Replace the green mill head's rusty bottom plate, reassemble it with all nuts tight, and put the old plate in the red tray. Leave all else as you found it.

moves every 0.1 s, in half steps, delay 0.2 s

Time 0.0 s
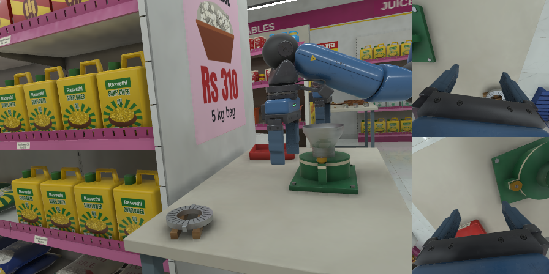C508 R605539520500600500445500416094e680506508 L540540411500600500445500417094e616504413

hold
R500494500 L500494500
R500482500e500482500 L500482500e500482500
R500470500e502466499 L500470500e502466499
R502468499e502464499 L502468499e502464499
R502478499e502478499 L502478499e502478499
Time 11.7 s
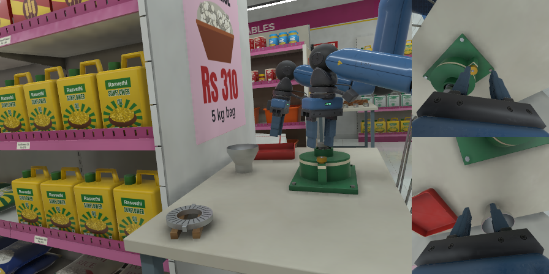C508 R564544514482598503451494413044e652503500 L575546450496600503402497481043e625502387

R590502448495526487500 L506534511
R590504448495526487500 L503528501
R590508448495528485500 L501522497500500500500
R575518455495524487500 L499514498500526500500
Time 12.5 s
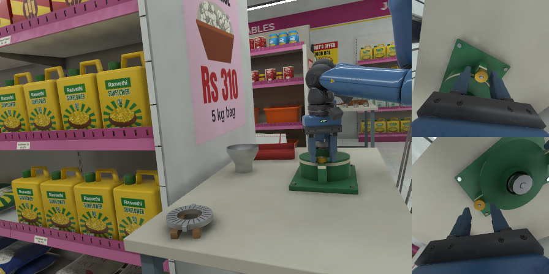C508 R596550495500600501423500436044e675502500 L577555454500600500406500534043e623502389

R500522500 L500500500500540500500
R500514500500524500500
R500506500500568500500
R500500500500600500500
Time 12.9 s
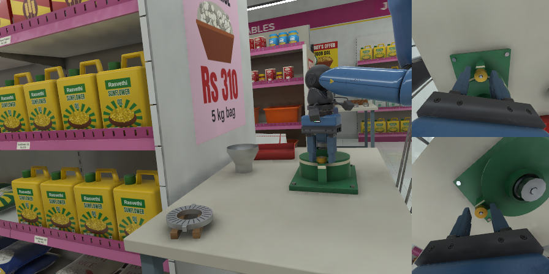C508 R596555495500600500418501442044e676502500 L577556454500600500426500567043e623502389

R500498500500608500500
R500500500501584502500
R500500500501540502500
hold
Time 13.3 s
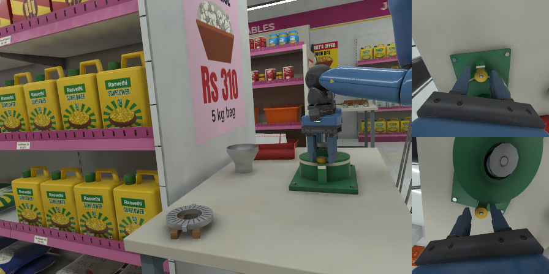C508 R596556495500600500401500510044e676502500 L577556454500600500426500567043e623502389

hold
hold
R500500500500500500467 L500498500500500500467
hold
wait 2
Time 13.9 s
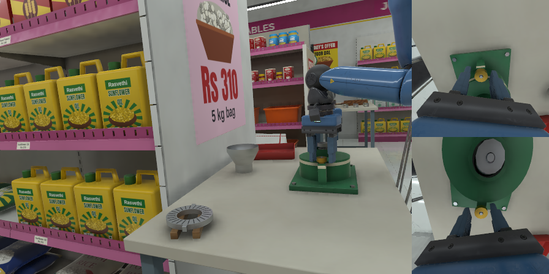C508 R596556495500600501401500515044e676502500 L577555454500600500426500567043e623502389

hold
hold
hold
hold
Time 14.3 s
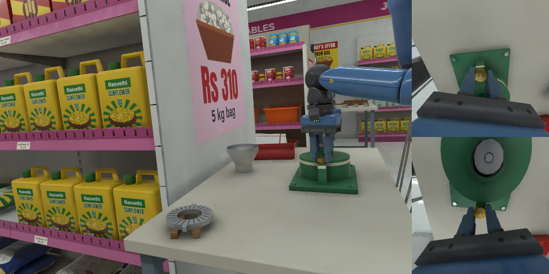C508 R596556495500600501401500515026e676502500 L576555454500600500426500567026e623502389

R502498499499476498500 L501500497500476500500
R502498499499434498500 L502500499500434500500
R501498497500408500500 L500500500500406500500
R501498497500398500500 L500500500500398500500
R501498497500398500500 L500500500500398500500
